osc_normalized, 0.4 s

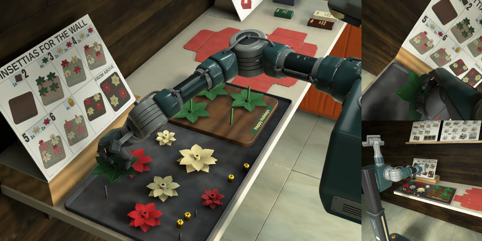R 636 48 96, 1 -1 -100, 100 -9 1, 5, tips 18 32 107, 18 60 108, 7 45 63, -10 41 57, -22 41 51. Base. Camera 32 806 955, 38 -71 -60, -88 -47 -1

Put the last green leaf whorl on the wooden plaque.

[-0.217, -0.538, 0.055, -0.001, 0.003, -0.329, 1.00, 0.000, 0.000, 0.000, 0.000, 0.000, 0.000, 0.000, 0.000, 0.000, 0.002, 0.011, -0.005, -0.002, 0.006, 0.001, 0.000, 0.000, 0.000]
